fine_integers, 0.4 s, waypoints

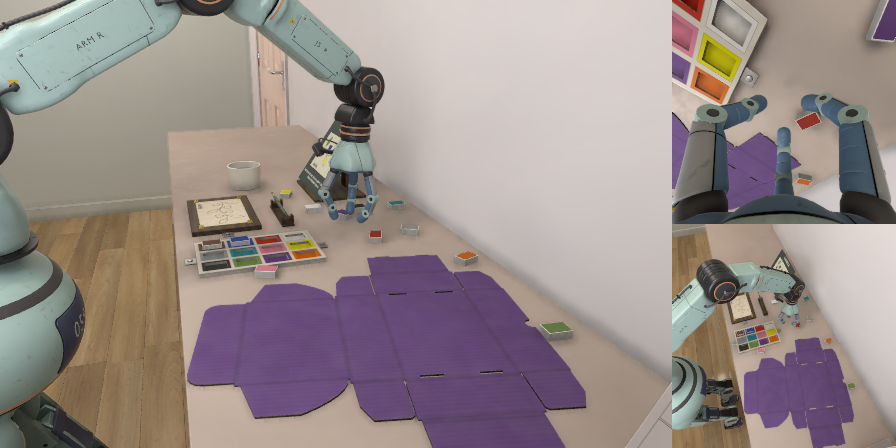R 563 177 64, -7 0 -100, 99 10 -7, 45, tips 0 -31 146, 27 15 147, -26 15 147. Base. Camera 242 -783 418, 27 90 -35, 96 -29 0
56261,17674,6389,-20715,-22872,788,4519,0,-3050,14648,2675,1547,14671,-2637,1508,14679,0,0,0

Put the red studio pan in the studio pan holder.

61699,16764,5079,-20785,-23623,15,4512,0,-3084,14646,2728,1615,14628,-2688,1568,14675,-1,-1,0
